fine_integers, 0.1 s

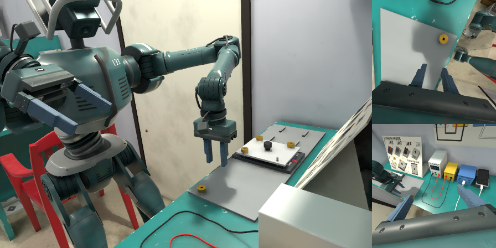R 395 -195 1112, 70 40 -59, 52 -85 4, 110. L 427 129 874, 0 0 -100, -100 -7 0, 37. Base. Camera 810 -392 1234, -64 68 -35, 75 65 -10
39512,-19495,111153,-25216,-7384,-12912,11000,42655,12898,87403,-23022,21366,-5,3733,0,0,0

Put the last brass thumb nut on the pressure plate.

39508,-19475,111165,-25204,-7388,-12910,11000,42370,8302,87303,-25534,18289,-4,3733,-2,16,1
